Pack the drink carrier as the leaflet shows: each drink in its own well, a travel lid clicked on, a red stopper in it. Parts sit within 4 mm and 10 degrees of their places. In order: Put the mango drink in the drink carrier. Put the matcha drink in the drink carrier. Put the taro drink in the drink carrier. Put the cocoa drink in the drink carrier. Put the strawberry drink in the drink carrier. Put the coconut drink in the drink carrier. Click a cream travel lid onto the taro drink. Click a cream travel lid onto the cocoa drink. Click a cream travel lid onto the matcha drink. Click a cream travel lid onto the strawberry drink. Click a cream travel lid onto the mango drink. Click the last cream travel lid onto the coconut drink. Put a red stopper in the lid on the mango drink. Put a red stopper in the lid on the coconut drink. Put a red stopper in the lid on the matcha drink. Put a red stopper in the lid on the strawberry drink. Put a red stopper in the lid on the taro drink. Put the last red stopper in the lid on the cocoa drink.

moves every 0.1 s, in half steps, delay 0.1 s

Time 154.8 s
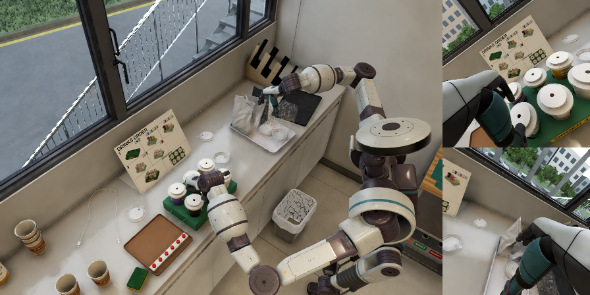C545 R562807638500600500443500582116t521490653i530626655m506626655e684768658 L467841511498600502572503431030t524478638i525409636m508446593e541822396

L437508409500516500500t500492496i500503499
L436512411502516501500t500491498i500503500e512488461
L438518412502516501500t500502502i500501500e511488468
L438522412502518501500t500503501i500503499m500500498
L438526412502518501500t500499499i500502500m500499500
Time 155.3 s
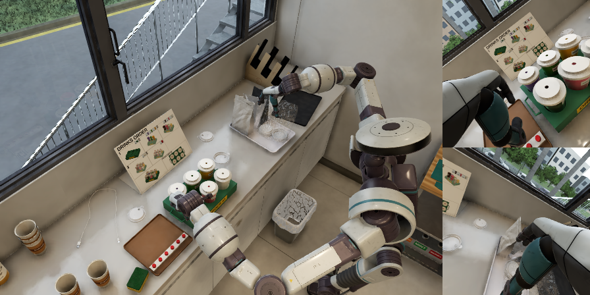C545 R562806638500600500443500582116t521490653i530626655m506626655e684768658 L450844487498600503560504420023t524473635i525414635m508446592e544819387

L439536413502518501500t500494498i500502500m500500501
L442540416502518501500t500498498m500500501
L444546417500518503500t500498499i500503499m500500499
L444552420500518503500t500498500i500500501m500500501
L444554423500518503500t500499500i500501500m500501500
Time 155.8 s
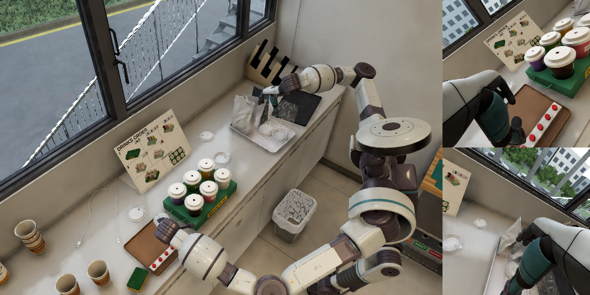C545 R562807638500600500443500582116t521490653i530626655m506626655e684768658 L434856465498600505546506411017t524468633i526417635m508446592e544820389

L444556423499518502500t500497499i500503499m500500498
L449560427499516502500t500499500i500499500m500499500
L457570439499514502500m500500501
L470572457499510502500
L484564479
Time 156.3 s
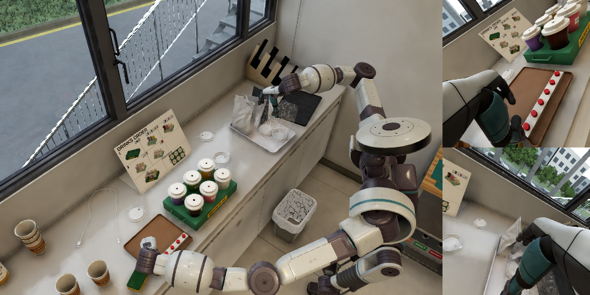C545 R562807638500600500443500582116t521490653i530626655m506626655e684768659 L422873447499600507533507406015t524467633i526416635m508446593e538818402

L494542492
L498518499
L500502500
hold
hold
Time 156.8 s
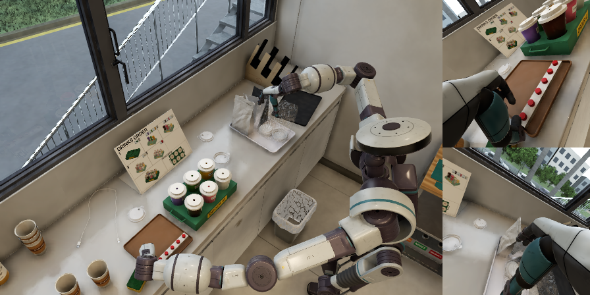C545 R562807638500600500443500582116t521490653i530626655m506626655e684768658 L421879446498600506533506406016t524467633i526416635m508446593e537818405

L502514501t500497500i500503500
L503528503t500498499i500502499m500500499
L505536504t500499500i500501500m500499500
L503532503t500501500i500501500
L502530501t500499500i500503500m500500499
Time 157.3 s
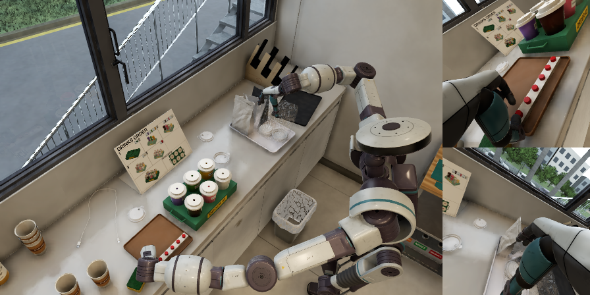C545 R562807638500600500443500582116t521490653i530626655m506626655e684768658 L422885447498600506533506406013t524465633i526418635m508445593e537821407

L500524500t500499500i500502500m500501500
L500514500
L500504500m500500501
hold
Li500499500
Lt500499501i500501500
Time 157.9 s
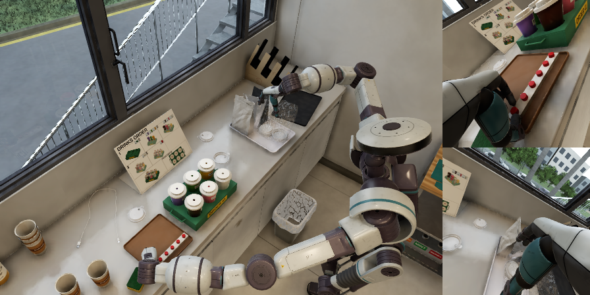C545 R562807638500600500443500582116t521490653i530626655m506626655e684768658 L422888447498600506533506406011t524464632i526420635m509446593e537821408

L500502500t500496501i500505500
L500500500e498494496
Li500505500e498494496
Lt500497500i500504500
Lt500502500i500501500
Lt500500499i500502499m500500499
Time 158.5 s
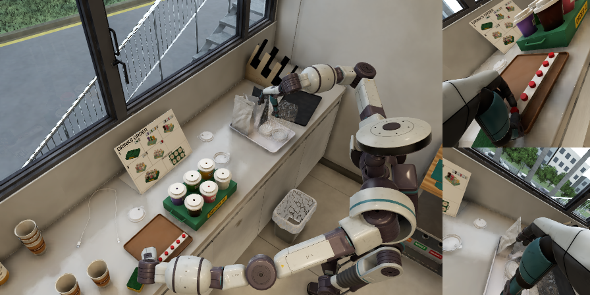C545 R562807638500600500443500582116t521490653i530626655m506626655e684768658 L422888447498600506533506406004t524460633i527426636m509446593e537821408

Lt501497498i501504498m500500496
L498498499t501494498i501505497
L498490499t501496499i501503498m500500496
L500478500i500503500m500500496
L502466501t500498500i500502500m500500496
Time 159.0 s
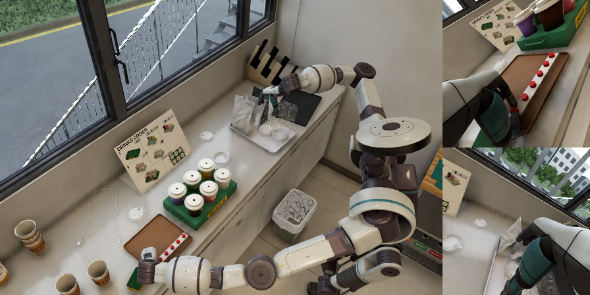C545 R562807638500600500443500582116t521490653i530626655m506626655e684768658 L422887447498600506533506406003t524460632i527427634m509446588e537820407

L502458504m500500496
L508442519m500500496
L516430537t501497499i501504499
L527432561
L535446581t501496499i501504498m500499498e509504476
